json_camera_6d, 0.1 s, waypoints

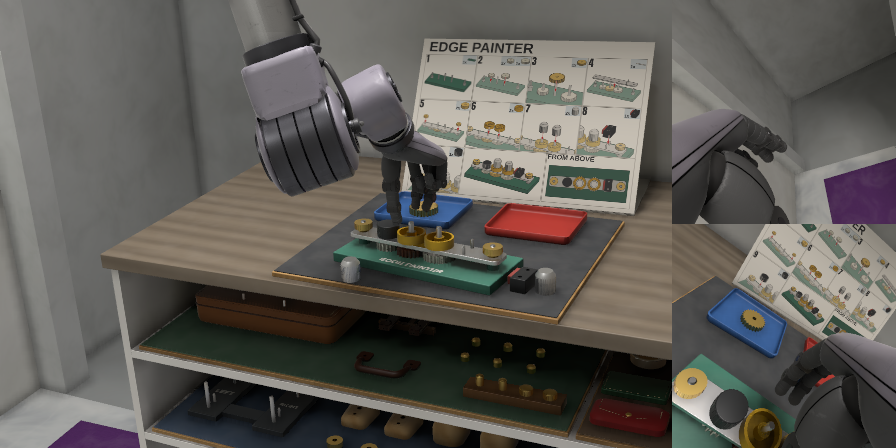R 109 -23 1432, 7 93 36, 58 -33 74, 51, tips 15 13 125, 23 80 125, 5 80 126, -11 40 66, -27 38 59. L -691 -213 1708, 7 93 36, -11 36 -92, 96, tips 15 12 123, 26 -105 124, 5 -106 125, -16 -106 122, -40 -102 103. Base. Camera 599, -7 -93 -36
{"right": {"position": [0.109, -0.023, 1.432], "rotation": [-0.810, -0.162, 0.564, 0.583, -0.328, 0.743], "gripper": 0.051, "thumb": [0.015, 0.013, 0.125], "index": [0.023, 0.080, 0.125], "middle": [0.005, 0.080, 0.126], "ring": [-0.011, 0.040, 0.066], "little": [-0.027, 0.038, 0.059]}, "left": {"position": [-0.691, -0.213, 1.708], "rotation": [0.991, -0.020, -0.130, -0.114, 0.365, -0.924], "gripper": 0.096, "thumb": [0.015, 0.012, 0.123], "index": [0.026, -0.105, 0.124], "middle": [0.005, -0.106, 0.125], "ring": [-0.016, -0.106, 0.122], "little": [-0.040, -0.102, 0.103]}, "base": [0.000, 0.000, 0.000]}

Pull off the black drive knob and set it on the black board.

{"right": {"position": [0.093, -0.025, 1.444], "rotation": [-0.815, -0.161, 0.556, 0.576, -0.330, 0.748], "gripper": 0.052, "thumb": [0.015, 0.013, 0.125], "index": [0.023, 0.079, 0.125], "middle": [0.005, 0.080, 0.126], "ring": [-0.011, 0.040, 0.065], "little": [-0.027, 0.038, 0.058]}, "left": {"position": [-0.691, -0.212, 1.708], "rotation": [0.991, -0.020, -0.130, -0.114, 0.364, -0.924], "gripper": 0.096, "thumb": [0.015, 0.012, 0.123], "index": [0.026, -0.105, 0.124], "middle": [0.005, -0.106, 0.125], "ring": [-0.016, -0.106, 0.122], "little": [-0.040, -0.102, 0.103]}, "base": [0.000, 0.000, 0.000]}
